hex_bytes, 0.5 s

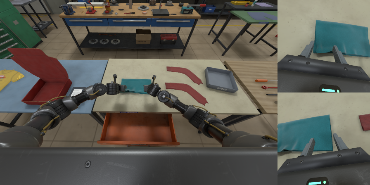R 91 646 513, -3 71 70, 100 0 5, 62. L -145 645 513, 13 73 67, 98 -1 -19, 62. Base. Head 0 55. Camera 1564, 0 82 57, 100 0 0

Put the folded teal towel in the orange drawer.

8A5752A987D071B83A6F2915815B018C169572C6F1800800800800800
